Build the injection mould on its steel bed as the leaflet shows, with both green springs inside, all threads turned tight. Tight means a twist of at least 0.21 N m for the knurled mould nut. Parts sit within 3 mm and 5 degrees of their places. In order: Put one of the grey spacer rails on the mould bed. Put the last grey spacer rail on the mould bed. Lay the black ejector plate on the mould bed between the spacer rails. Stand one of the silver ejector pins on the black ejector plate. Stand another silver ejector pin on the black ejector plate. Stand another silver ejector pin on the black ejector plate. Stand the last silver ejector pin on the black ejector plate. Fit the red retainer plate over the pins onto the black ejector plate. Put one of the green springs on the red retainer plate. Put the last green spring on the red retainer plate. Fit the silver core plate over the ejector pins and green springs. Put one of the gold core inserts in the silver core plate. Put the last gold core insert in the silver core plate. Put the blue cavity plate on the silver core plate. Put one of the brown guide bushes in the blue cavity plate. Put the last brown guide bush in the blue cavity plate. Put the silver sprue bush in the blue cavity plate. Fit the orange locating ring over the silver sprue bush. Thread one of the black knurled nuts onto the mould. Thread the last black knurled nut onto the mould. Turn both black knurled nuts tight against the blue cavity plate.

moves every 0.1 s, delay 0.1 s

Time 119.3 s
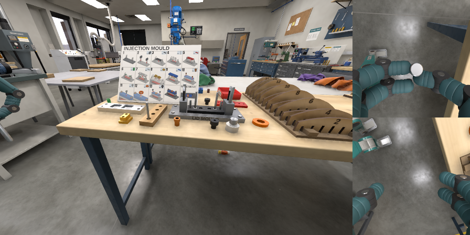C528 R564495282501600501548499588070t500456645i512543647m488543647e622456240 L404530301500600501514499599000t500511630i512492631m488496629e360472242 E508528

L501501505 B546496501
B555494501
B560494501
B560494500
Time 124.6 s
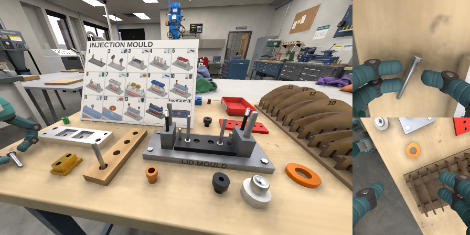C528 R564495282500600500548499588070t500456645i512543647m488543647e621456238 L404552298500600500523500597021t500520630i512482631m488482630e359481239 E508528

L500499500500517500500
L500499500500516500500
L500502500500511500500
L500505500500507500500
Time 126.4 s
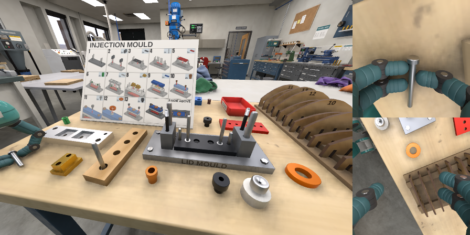C528 R564495282500600500548499588070t500456645i512543647m488543647e621456239 L404555298500600500549500587006t500513629i512490630m488490630e359482239 E508528

Lt500501500i500500501m500499500
Lt500499499i500501499m500500499
Lt500497498i500502498m500502498
Lt500497498
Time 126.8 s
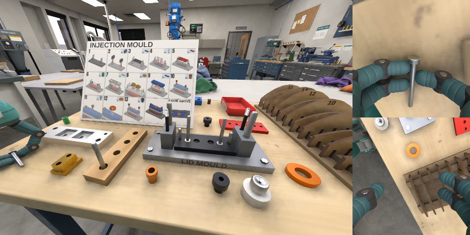C528 R564495282500600500548499588070t500456645i512543647m488543647e621456239 L404555298500600500549500587005t500513629i512491630m488490630e359482239 E508528

Lt500497499
Lt500497499i500503499
hold
hold
L500498500
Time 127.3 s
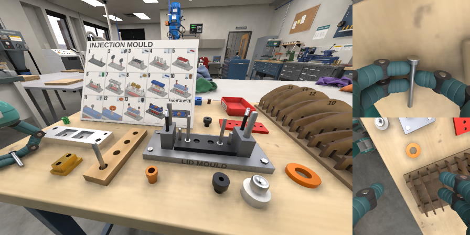C528 R564495282500600500548499588070t500456645i512543647m488543647e621456238 L404555298500600500549500587004t500512629i512491630m488491630e359482239 E508528

L500494500
L500491500
L500490500
L500488500
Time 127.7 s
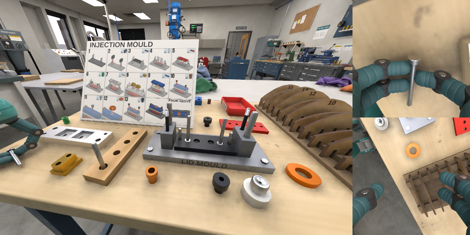C528 R564495282500600500548499588070t500456645i512543647m488543647e621456238 L404552297500600500549500587004t500512629i512491630m488491630e359480239 E508528

L500482500
L500471500
L500462500t500497499m500502500
L500454500i500503499m500502500
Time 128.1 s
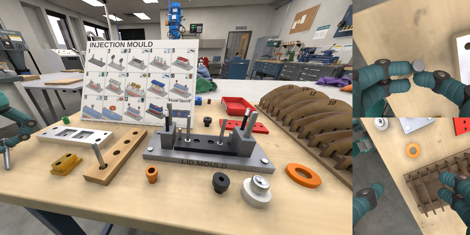C528 R564495282500600500548499588070t500456645i512543647m488543647e621456238 L404542298500600500549500587002t500511629i512492630m488492629e359473239 E508528

L500450500
L500450500t500498499i500503499
L500453500
L500462500
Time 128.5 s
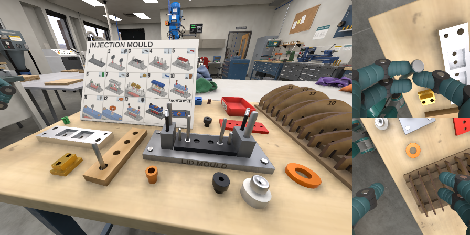C528 R564495282500600500548499588070t500456645i512543647m488543647e621456238 L404521297500600500549500587000t500510629i512492630m488494629e359462238 E508528

L500474500t500499499i500502499
L500487500m500499501
hold
Li500503499
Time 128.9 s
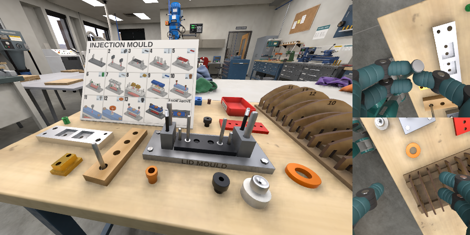C528 R564495282500600500548499588070t500456645i512543647m488543647e621456238 L404512297500600500549500587000t500510629i512492630m488494629e359459238 E508528

hold
R499499500t500505500i500496500m500496500 L502500500500500499500
R496497501502497502500t500513500i500488500m500488500 L510498501500499495500
R494495502503494504500 L519496501500498491500
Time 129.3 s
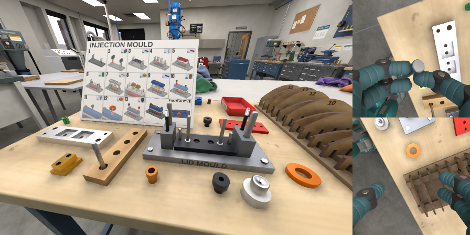C528 R563494282499600502546499589062t500460645i512540647m488539647e621456238 L406512298503600500548499587001t500511629i512492630m488494630e359460238 E508528

R496496501502495503500t500512500i500488500m500488500 L529495502499498486500
Rt500512500i500488500m500488500 L537494502499497483500
Rt500511500i500488500m500488500 L540493502499497481500
Rt500503499i500497499m500497499 L541492502499497481500
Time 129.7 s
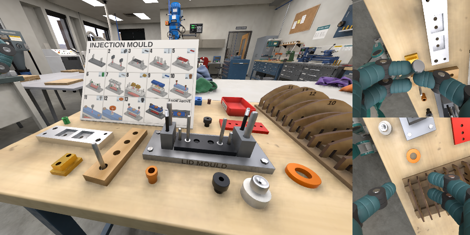C528 R562493282497600503542499591033t500475645i512525647m488525647e622456238 L421509298526597499544489589001t500511629i512492630m488493630e360465241 E508528

Rt500512496i500490497m500490497 L540493502498497481500
R499500501501499501500t500502500i500498500m500498500 L540494502498497481500
R493495502503495504500t500512497i500490498m500490498 L541494503498497480500
R487490503506490508500t500498502i500500501m500500501 L541494502498498480500
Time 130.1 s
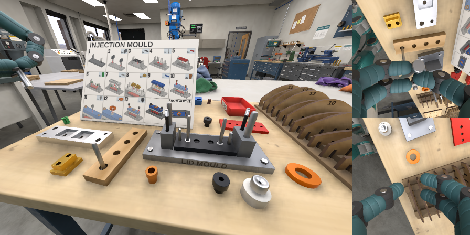C528 R560492283494600505539498592020t500482644i512519646m488519646e622456238 L439506299552585498535481592001t500511629i512492630m488493630e361474245 E508528

R485488504508487509500t500505499i500495499m500495499 L541494502497498481500
R484488504509486509500t500495502i500502501m500503501 L541494502497498481500
R484488505510486509500i500502501m500502501 L541494502497498481500
R484488505510486509500 L541494502497498480500
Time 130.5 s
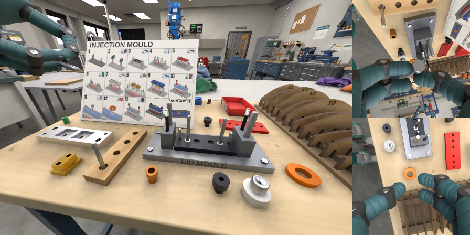C528 R553487285479596515521489597018t500482644i512517646m488518646e623457236 L457502300574567496526476594001t500511629i512492630m488493630e365485250 E508528

R484488504510487508500t500498501 L541494502497498481500
R484488504511487508500 L542495502497498481500
R484488504512487507500 L542495502497498481500e520537509
R484488504512488507500 L541495501496498481500
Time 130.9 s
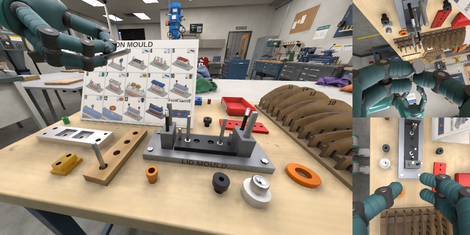C528 R546482287464590525504475597022t500480645i512519646m488518646e624459235 L476499300590544496517475595001t500511629i512492630m488493630e372499255 E508528

R483488505512488507500 L542495501496498481500
R484489505513488507500 L542495502497499481500
R484488505514488506500 L543494502497499481500
R484489505514489506500 L542495501496499481500
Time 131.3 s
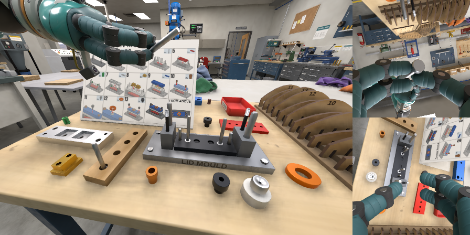C528 R538476290450580533490457590022t500480645i512519646m488518646e625462234 L494496301599516495508477597001t500511629i512492630m488493630e384514258 E508528

R481495507513490506500 L541495501496500481500
R479502509511492505500e497510507 L539496501497500483500t500498499m500501499
R480509510507495503500 L533497501497500486500
R484513509 L523497501498500490500
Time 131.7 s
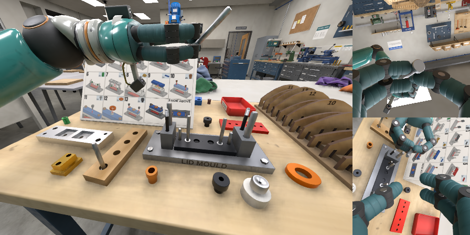C528 R530476293441571539483443580022t500480645i512519646m488519646e623466237 L510493302599491495503481598001t500511629i512492630m488494629e401527259 E508528

R490509505 L511498500499500495500m500500501
Lm500500501
R500500500 L500500500
L500500500500499500500
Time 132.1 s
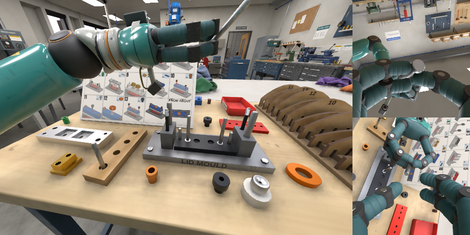C528 R527479295441571539483442580022t500480645i512519646m488519646e622467239 L513493302599486495502482598001t500511629i512492631m488494630e404530259 E508528

hold
hold
R497503499502502500500
R495506498505504500500
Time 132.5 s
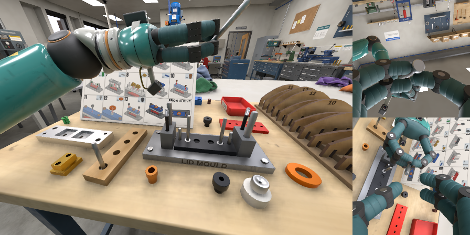C528 R527479295441570540484441579022t500480645i512519646m488519646e622467239 L513493302599486496502482598001t500511629i512492631m488494630e404530259 E508528

R494508498506504500500
R493508498505504501500
R492509501504503501500
R492510504
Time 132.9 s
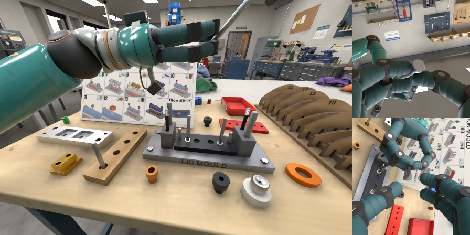C528 R524483295443566549489435575022t500480645i512519646m488519646e622469239 L513493302599486496502482598001t500511629i512492631m488494630e404530259 E508528

R492510505501501500500
R492508506
R495505504
hold
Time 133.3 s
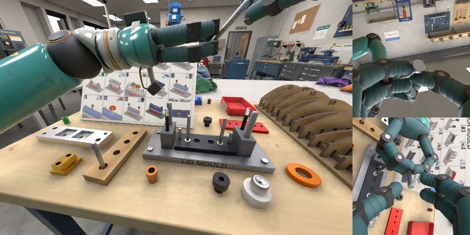C528 R521486297444566550490435575022t500480645i512519646m488519646e620472242 L513493302599486496501482598001t500511629i512492631m488494630e404530259 E508528

hold
hold
R499503502
R498506504
hold
